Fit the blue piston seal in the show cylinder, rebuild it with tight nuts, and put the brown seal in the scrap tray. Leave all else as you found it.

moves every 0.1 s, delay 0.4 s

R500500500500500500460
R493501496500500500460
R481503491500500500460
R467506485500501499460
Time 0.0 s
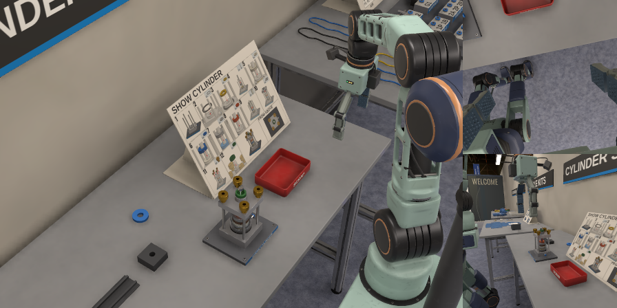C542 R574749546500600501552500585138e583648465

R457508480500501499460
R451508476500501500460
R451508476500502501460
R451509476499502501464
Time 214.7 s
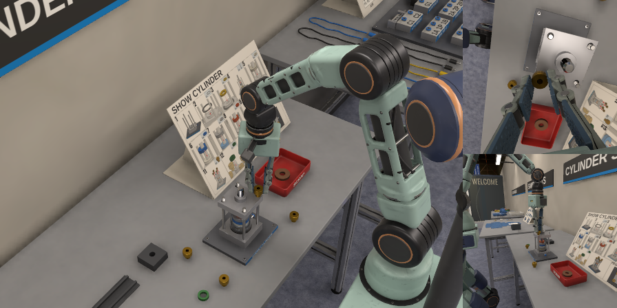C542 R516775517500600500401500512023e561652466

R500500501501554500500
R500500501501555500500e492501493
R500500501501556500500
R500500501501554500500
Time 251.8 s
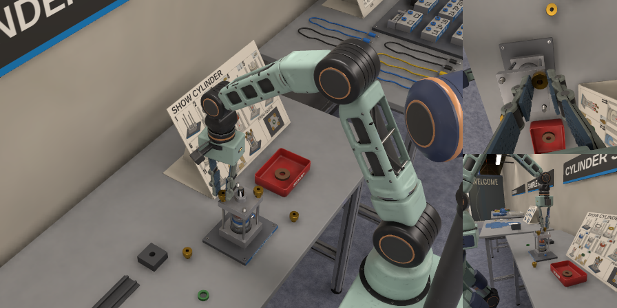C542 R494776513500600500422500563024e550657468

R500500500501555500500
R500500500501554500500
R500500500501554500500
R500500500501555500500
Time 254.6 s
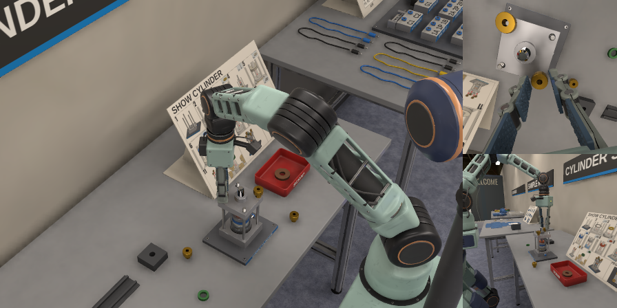C542 R494776513500600500515500401031e531665446

R500500500499445499500
R500500500499444500500
R501500500499446500500
R500500500499446500500
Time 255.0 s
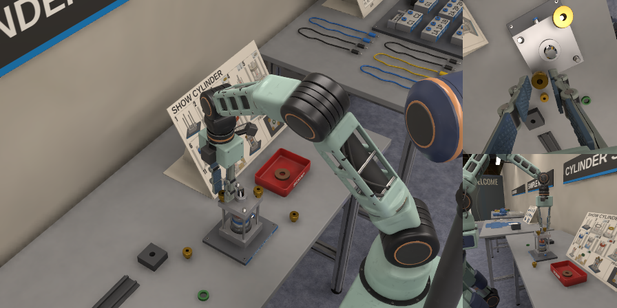C542 R494776513500600500576500435031e535662450

R500500500499445500500e507497508
R500500500499446500500
R500500500499445500500
R500500500500446500500
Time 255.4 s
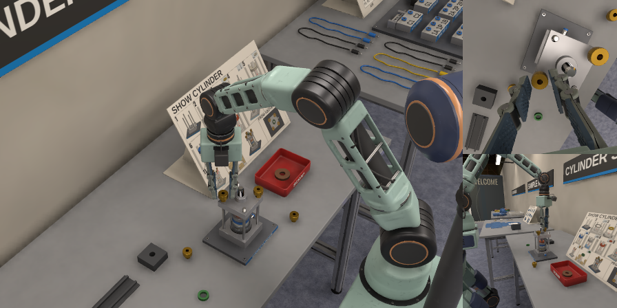C542 R494776513500600500597500524031e541659458

R500500500500444500500
R500500500499446500500
R500500500499446500500
R500500500499445500500
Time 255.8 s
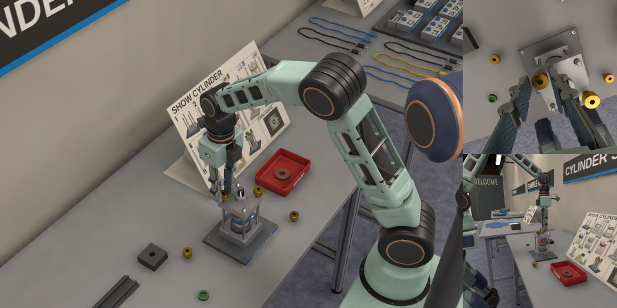C542 R494776513500600500557500582031e544659460

R500500500500445500500
R500500500500445500500
R500500500499445500500e504499506
R500499500499445500500
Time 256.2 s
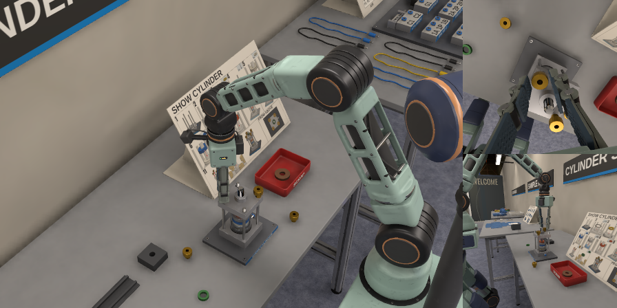C542 R494776513500600500468500595031e548658466

R500500500499445500500
R501500500500445500500
R501500500500446500500
R500500500499448501500
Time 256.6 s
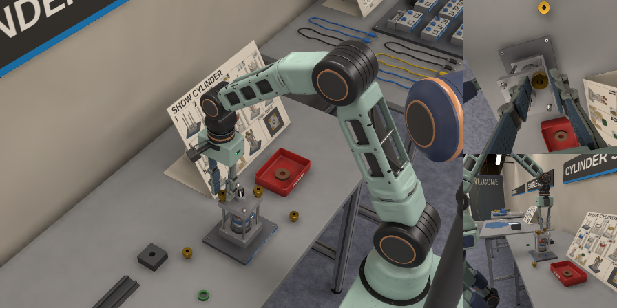C542 R494776513500600500413500550031e550657468

R500500500499468500500
R500500500500489500485
hold
R500500500500504500500
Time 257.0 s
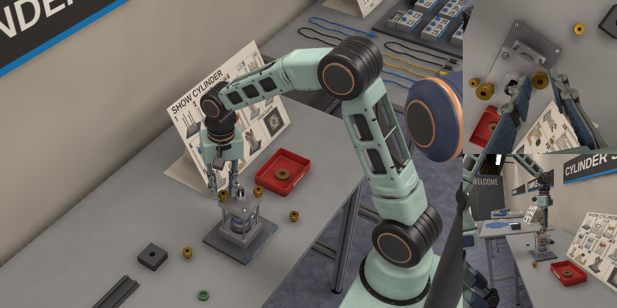C542 R494776513500600500408500461031e553657473

R500500500500523500500
R500500500500544500500
R500500500501554500500
R500500500501555500500
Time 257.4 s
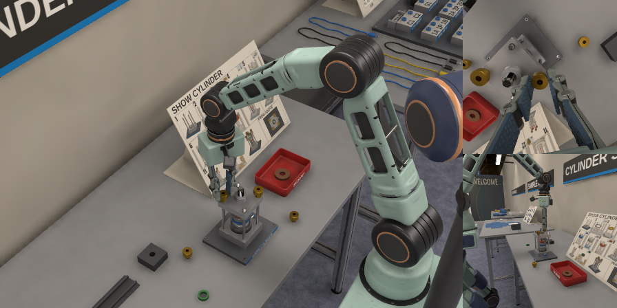C542 R494776513500600500411500454024e553657474

R500500500501555500490
R500500500500555500500
R500500500500555500500e491501489
R500500500501554500500
